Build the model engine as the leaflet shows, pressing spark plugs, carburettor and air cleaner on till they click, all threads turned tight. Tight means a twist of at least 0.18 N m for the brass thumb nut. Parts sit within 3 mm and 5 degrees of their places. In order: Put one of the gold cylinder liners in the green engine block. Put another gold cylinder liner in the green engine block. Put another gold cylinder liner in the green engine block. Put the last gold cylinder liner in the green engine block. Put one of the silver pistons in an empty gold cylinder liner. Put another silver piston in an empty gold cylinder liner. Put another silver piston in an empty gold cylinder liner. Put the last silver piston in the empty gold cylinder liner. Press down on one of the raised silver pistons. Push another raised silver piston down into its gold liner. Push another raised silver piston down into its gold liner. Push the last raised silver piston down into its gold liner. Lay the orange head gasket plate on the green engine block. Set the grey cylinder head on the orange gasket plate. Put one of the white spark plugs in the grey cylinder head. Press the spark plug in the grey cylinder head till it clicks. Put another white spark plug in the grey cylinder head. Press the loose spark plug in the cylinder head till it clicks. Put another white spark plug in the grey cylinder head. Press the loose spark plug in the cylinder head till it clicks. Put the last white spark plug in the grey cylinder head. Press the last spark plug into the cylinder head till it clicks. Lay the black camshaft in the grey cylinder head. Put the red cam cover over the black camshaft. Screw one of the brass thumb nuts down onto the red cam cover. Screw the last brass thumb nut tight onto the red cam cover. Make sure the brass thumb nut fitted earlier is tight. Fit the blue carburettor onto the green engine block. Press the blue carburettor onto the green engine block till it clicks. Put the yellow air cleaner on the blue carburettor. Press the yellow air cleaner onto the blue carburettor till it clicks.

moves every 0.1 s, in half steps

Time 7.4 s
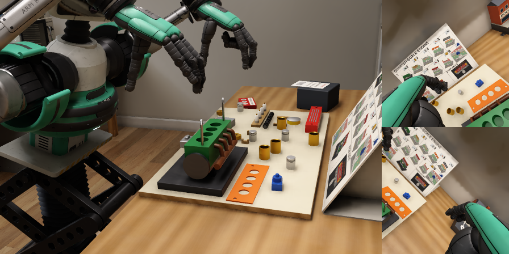C520 R486545421499600500599501487096t515488623i521606624m504606625r487607622l472604602e396543398 L519548488500600499407501536085t515504624i524406626m506402625r490460566l478461560e508520580

R465544414500472500500 L575562529500506500500t500489500i500511500m500512500
R463548410500472497500 L580566533500506500500t500487500i500511500m500512500
R465546414498474499500 L580564533500506500500t500486500i500511500m500512500e507542545
R471538426498478499500 L578564534500506500500t500488500i500512500m500512500e504536539
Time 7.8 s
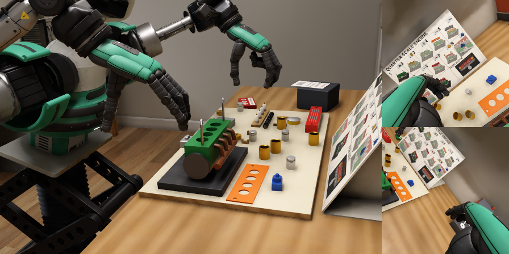C520 R478556402500600500600500508096t515488623i521606624m504606625r487607622l472604602e382550400 L536562494500600500409500541057t515490624i524420626m506417625r490460566l478461560e511530589

R480528446500484500500 L580564533500506500500t500489500i500505500m500512500
R489512473500492500500 L580564533498506499500t500492500i500505500m500505500
L580566533498506499500t500498500m500504500
L580564533500506500500t500498500
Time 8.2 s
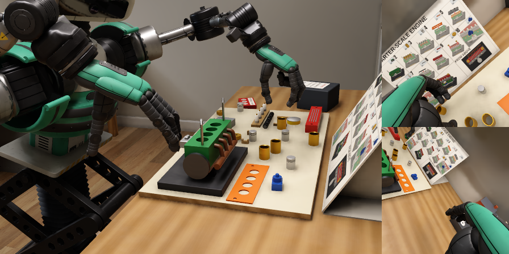C520 R475559395500600500599500515096t515488623i521606624m504606625r487607622l472604602e380551401 L554577501500600500411500545038t515480624i524427626m506426625r490460566l478461560e511539596

L580564533500506500500t500496499i500504499m500504499l501500499
L580564533500506497500t500501500i500501500m501501500l501500500e502526507
L575560532500506497500t500499500i500499500
L564550527498504499500i500498500
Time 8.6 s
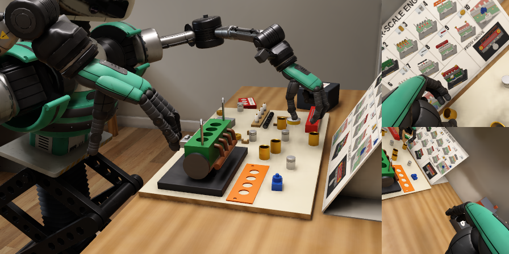C520 R475559395500600500599500515096t515488623i521606624m504606625r487607622l472604602e380551401 L571591508500600500413500550035t515479624i524429625m507429625r490460566l479461560e512545597

L547538518500504500500
L524518509
hold
hold
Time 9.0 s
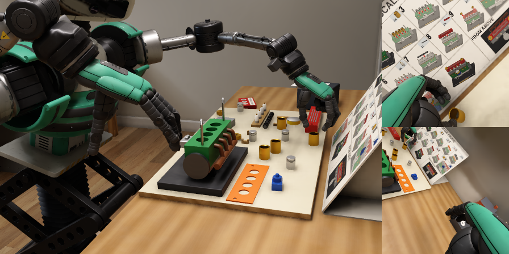C520 R475559395500600500599500515096t515488623i521606624m504606625r487607622l472604602e380551401 L578596511500600500414499551035t515478624i524428625m507428625r490460566l479461560e512548597

R499500502 L498498499
L500502500
R500500500 L499510502
L499518502
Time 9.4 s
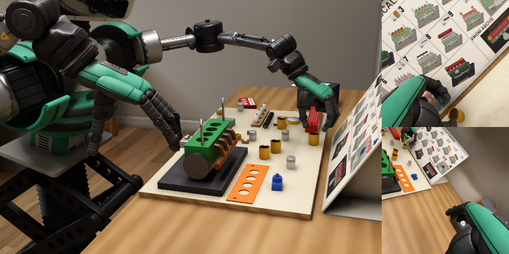C520 R475559395500600500599500515096t515488623i521606624m504606625r487607622l472604602e379551401 L577597511500600500414500551035t515478624i524428625m507428625r490460566l479461560e512548597

L500524503
L500526503498498499500
L499522502
L500514500500500500500
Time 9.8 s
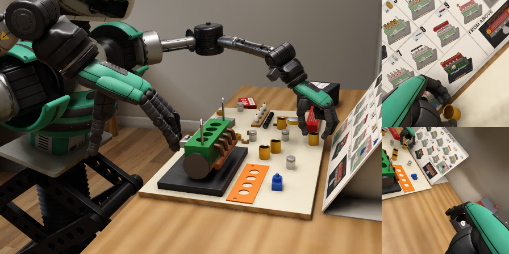C520 R475559395500600500599500515096t515488623i521606624m504606625r487607622l472604602e380551401 L578602511500600500414500550035t515478624i524428625m507428625r490460566l479461560e512551597

hold
hold
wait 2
Lt500496500i500503500m500504500
Lt500495500i500504500m500505500
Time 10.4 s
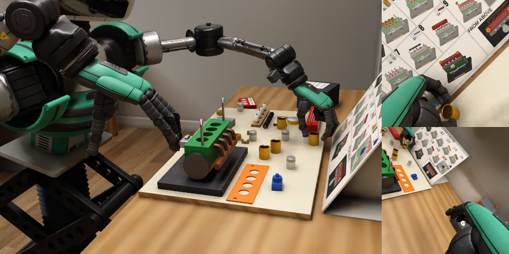C520 R475559395500600500599500515096t515488623i521606624m504606625r487607622l472604602e380551401 L578603511500600500414500551032t515477624i524429625m507430625r490460566l479461560e513551597

Li500504500m500505500
Lt500496500i500504500m500505500
Lt500496500i500504500m500505500
Li500504500m500505500
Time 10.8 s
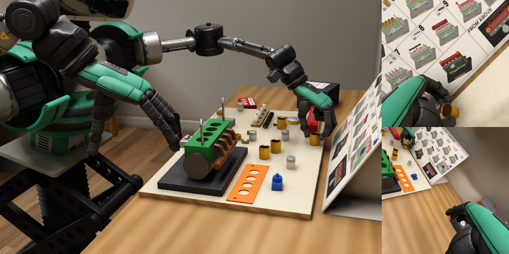C520 R475559395500600500599500515096t515488623i521606624m504606625r487607622l472604602e380551401 L578603511500600500414500551023t516473624i524434625m507435626r490460566l479461560e513551597

Lt499501500i500504500m499500500
Li500504500
Li500504500
Li500505500
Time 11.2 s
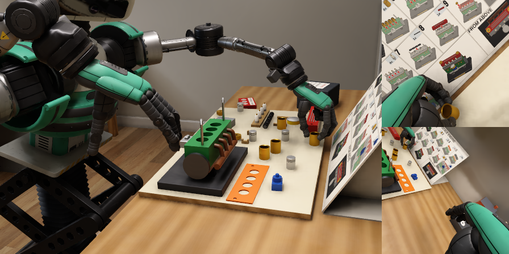C520 R475559395500600500599500515096t515488623i521606624m504606625r487607622l472604602e380551401 L578603511500600500414500551023t514475625i524438625m506435626r490460566l479461560e513551597

Lt501494499i500501500m500503499l500500499
Lt501490498i499501499m500504498r500499498l500500498
L499496502r500500497l500500497
L497486500i499503499m500504499r500500497
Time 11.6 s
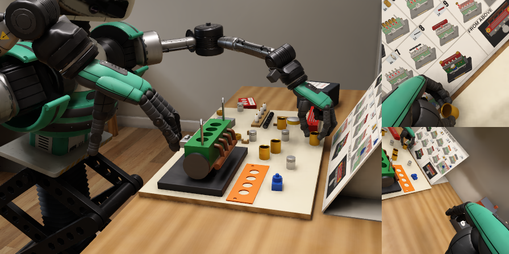C520 R475559395500600500599500515096t515488623i521606624m504606625r487607622l472604602e380551401 L577602511500600500414500551020t515472624i524437625m506436625r490460564l479461558e512551597

L493470496t501492498i499505499r500500497l501499497
L476452488t501491498m500505499r500500497e497478503
L454442477i499505498m500505498r500500497l501499498e497470500
L432450466t501490498r500500497l500500498e497476500
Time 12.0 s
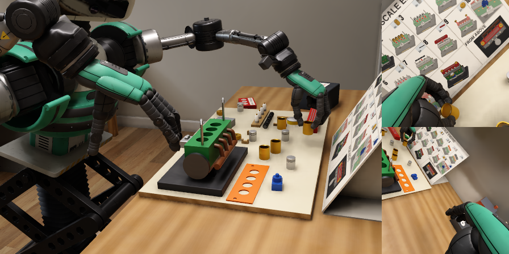C520 R475559395500600500599500515096t515488623i521606624m504606625r487607622l472604602e380551401 L570592508501600500414501550020t515472624i523438625m506436625r490460561l479460555e512547598

L417460459m500505498l500500498e499478494
L412470455t501488497i499505499m500505498r500499497l500500498e502482488
L412468455t501487497i499506499m500506498l500499498e503478481
L412468455t501486496i499507498e504478477
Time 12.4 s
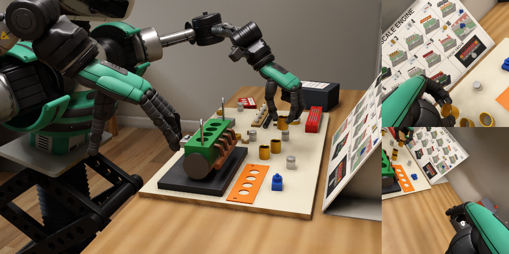C520 R475559395500600500599500515096t515488623i521606624m504606625r487607622l472604602e380551401 L551585498501600500414501550019t515472624i523438625m506436625r491459558l479460552e512542596

L411466457m500507497r499499499e504476470
L411468454r499499499l500499499e505476463
L412468455e503472459
L412466455
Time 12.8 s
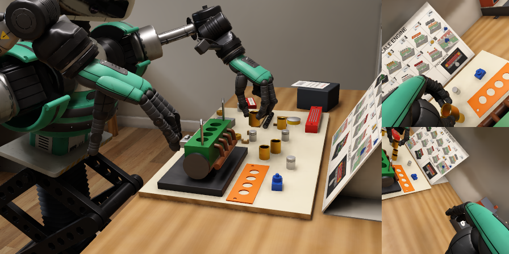C520 R475559395500600500599500515096t515488623i521606624m504606625r487607622l472604602e380551401 L532578488501600500414501550019t515472624i523438625m506437625r490458557l478459551e513537588

L411468457i499506498r500499499
L411468457
L414470457
L420478459e490468440
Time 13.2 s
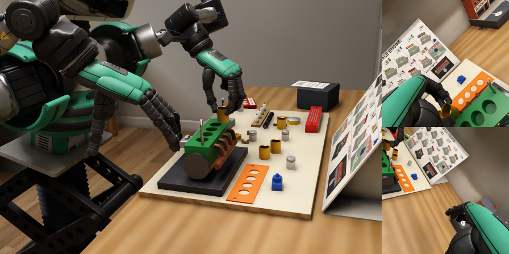C520 R475559395500600500599500515096t515488623i521606624m504606625r487607622l472604602e379551401 L512571479501600500414501551019t515472624i523438625m506437625r490458556l478458551e513531576

L432490466
L461510481
L487522494t502487497m500506498r500499500
L499518502t501491498i500504499m500504499
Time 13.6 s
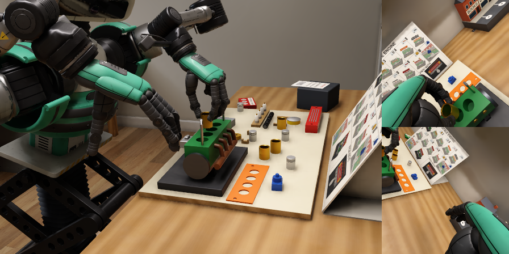C520 R475559395500600500599500515096t515488623i521606624m504606625r487607622l472604602e380551401 L505574475500600500414500551019t515472624i523438625m506436625r490457556l478458551e512528569

hold
Lm500505498
L500498500
hold
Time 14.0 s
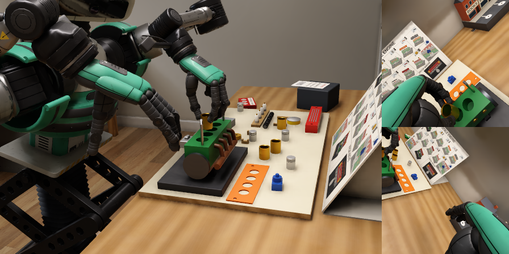C520 R475559395500600500599500515096t515488623i521606624m504606625r487607622l472604602e380551401 L505574475500600500414501551020t515472624i524438625m506436625r490457556l478458551e512529569

hold
L500504500
L500510500
L497514500
L499514502
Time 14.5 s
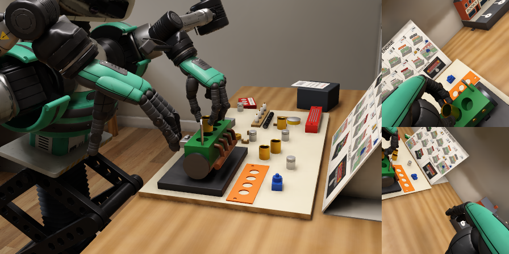C520 R475559395500600500599500515096t515488623i521606624m504606625r487607622l472604602e380551401 L505576475500600500414500551020t515472624i524438625m506436625r490457556l478458551e512530569

L500510500
hold
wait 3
L499500502
L500504500
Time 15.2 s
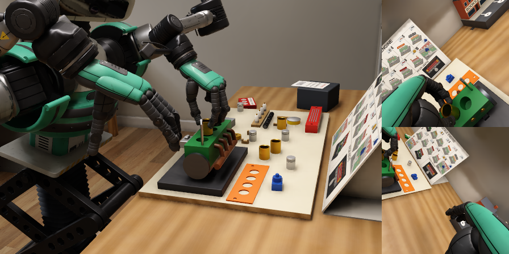C520 R475559395500600500599500515096t515488623i521606624m504606625r487607622l472604602e380551401 L505578475500600500414501551020t515472624i524438625m506436625r490457556l478458551e513530569

L502506501
L502508501
L500510500
L500510500
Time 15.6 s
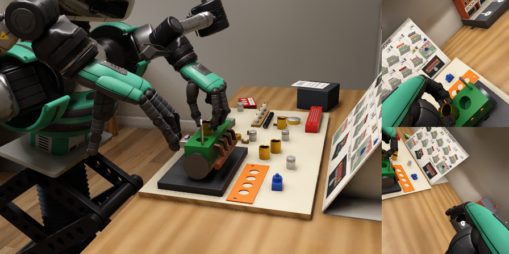C520 R475559395500600500599500515096t515488623i521606624m504606625r487607622l472604602e380551401 L505579475501600499414501551020t515472624i524438625m506437625r490457556l478458551e513531569

L500498500t502488497i499505498
hold
hold
hold
hold
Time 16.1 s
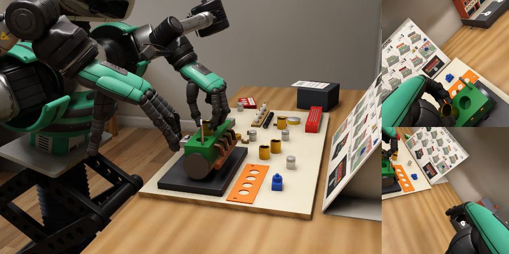C520 R475559395500600500599500515096t515488623i521606624m504606625r487607622l472604602e380552401 L505579475500600500414500551019t515472624i524438625m506437625r490457556l478458551e513531569

L500500500
L500500500500504500500t501491498i499504499
L500498500500518500500
L499498502500532500500
L499498502499546502500m500504499
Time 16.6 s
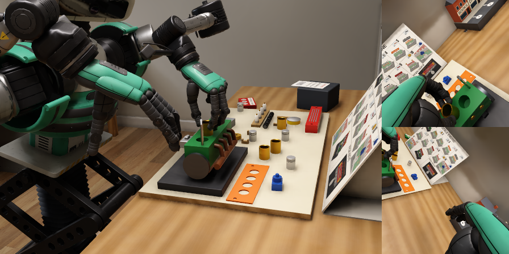C520 R475559395500600500599500515096t515488623i521606624m504606625r487607622l472604602e380552401 L505578475500600500421500561020t516472624i524438625m506437625r490457556l478458551e513533572

L498496499499556502500
L500496500499560502500e504522539
L500496500497556500500
L499496502498546499500t500489497i499505498m500505498
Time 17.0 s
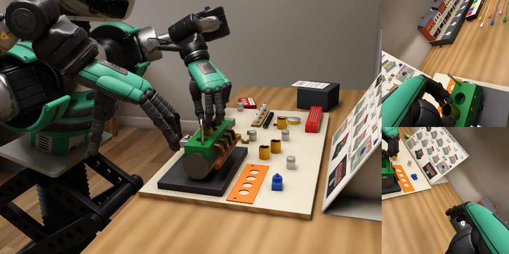C520 R475559395500600500599500515096t515488623i521606624m504606625r487607622l472604602e380551401 L505578475500600500453500588020t516472624i524438625m506436625r490457556l478458551e514538580

L499498502500530500500t500488497i499506499m500506498
L500498500500514500500t500491498i499504499m500505498
hold
hold
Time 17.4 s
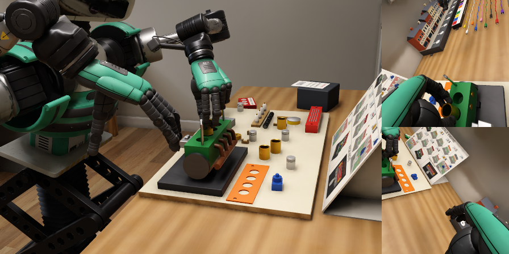C520 R475559395500600500599500515096t515488623i521606624m504606625r487607622l472604602e380551401 L505578475500600500466500594020t515472624i524438625m506436625r490457556l478458551e515540582

hold
hold
L499500502
L499502502
L500506500
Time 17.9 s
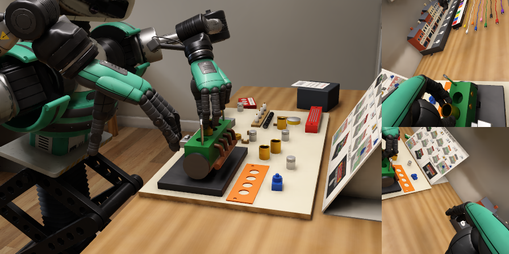C520 R475559395500600500599500515096t515488623i521606624m504606625r487607622l472604602e380551401 L505578475500600500466500594020t515472624i524438625m506436625r490457556l478458551e515540582

L500508500
L500508500
L499508502
L499506502
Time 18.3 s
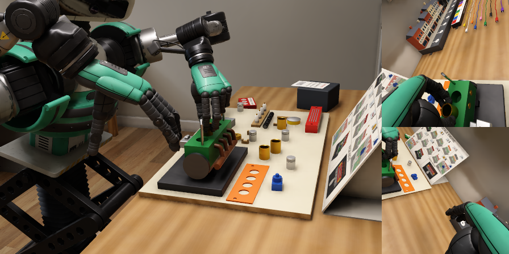C520 R475559395500600500599500515096t515488623i521606624m504606625r487607622l472604602e380551401 L505580475500600500466500594020t515472624i524438625m506436625r490457556l478458551e515541582

L500506500
L500508500
L500508500
L500508500
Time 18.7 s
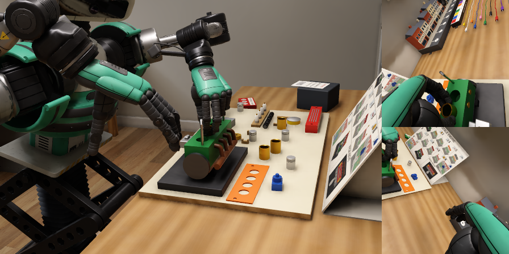C520 R475559395500600500599500515096t515488623i521606624m504606625r487607622l472604602e380551401 L505582475500600500466500594020t515472624i524438625m506437625r490457556l478458551e515542582

hold
hold
hold
Lt500494499i500502499m500503499
Lt500499500i500501500m500501500
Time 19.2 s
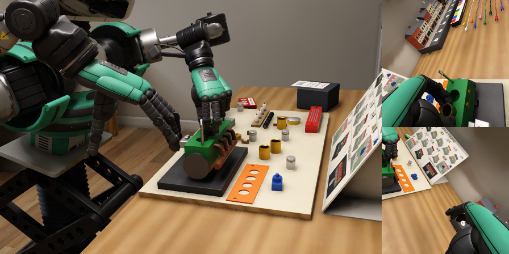C520 R475559395500600500599500515096t515488623i521606624m504606625r487607622l472604602e380551401 L505582475500600500466500594020t515473625i524438625m506436625r490457556l478458551e515542582

Lt500501500i500499500m500499500
Lt500501500i500498500m500498500
Lt500502500i500497500m500498500
L499496502t500502500i500497500m500497500
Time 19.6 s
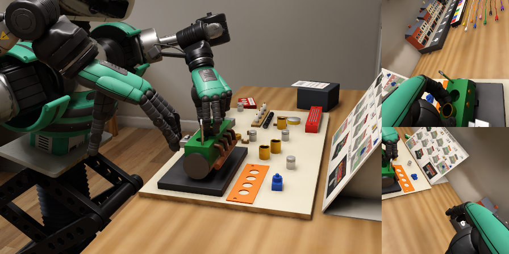C520 R475559395500600500599500515096t515488623i521606624m504606625r487607622l472604602e380551401 L505582475500600500466500594025t515475625i524436625m507434625r490457556l478458551e515542582

L502474501t500505500i500493500m500494500r500501502l500501501
L510456506500494500500t500504500m500494500r500503504l501503503
L539464519500480500500t500502500i500495500r500502507l500502505e493478518
L568486534500464500500r500500504l500501503
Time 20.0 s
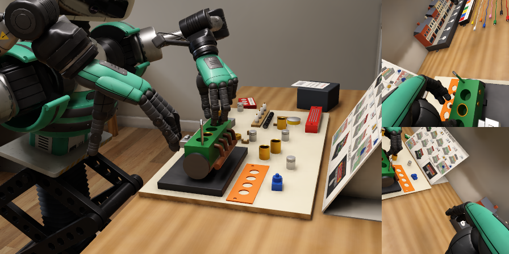C520 R475559395500600500599500515096t515488623i521606624m504606625r487607622l472604602e380551401 L511575478500600500456500590035t515478625i524429625m507428626r490459561l478461555e514539584

L583506541500458500500r500500503l500500502
L586520543500456500500r500500502l501500502
L585528542502456501500
L582532542502458501500r500500502
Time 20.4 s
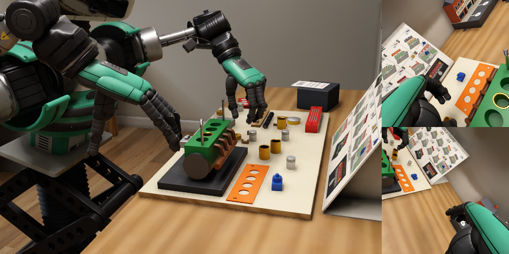C520 R475559395500600500599500515096t515488623i521606624m504606625r487607622l472604602e379551401 L527579486499600500432500574035t515478625i524429625m507428626r490459564l479461557e513540590

L571548536501458498500r500500502l500500502e498508514
L558562530501458498500
L534564518501472498500l500500502
L515556507501488498500
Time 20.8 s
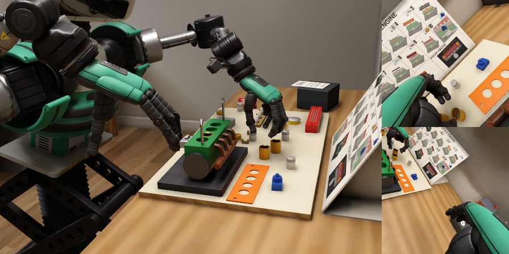C520 R475559395500600500599500515096t515488623i521606624m504606625r487607622l472604602e380552401 L540593493499600500414499551035t515478625i524429625m507428626r490459565l479461559e514544592

L503532503r500501501
L500510500
hold
hold
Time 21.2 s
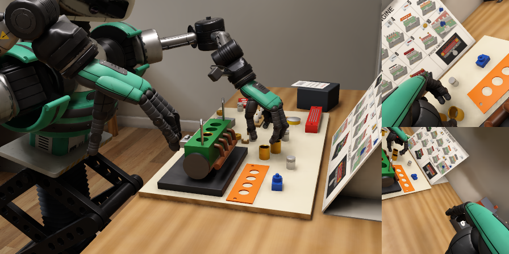C520 R475559395500600500599500515096t515488623i521606624m504606625r487607622l472604602e380551401 L541596493500600500414500551035t515478625i524429625m507428626r490460566l479461560e514546592

L500510500
L502520501
L502526501
L502526501
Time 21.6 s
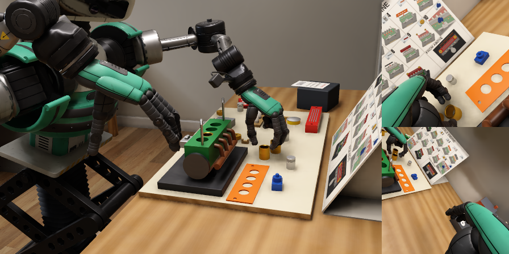C520 R475559395500600500599500515096t515488623i521606624m504606625r487607622l472604602e380552401 L541600493500600500414500551035t515478625i524429625m507428626r490460566l479461560e514547592

L500522500
L499516502
hold
hold
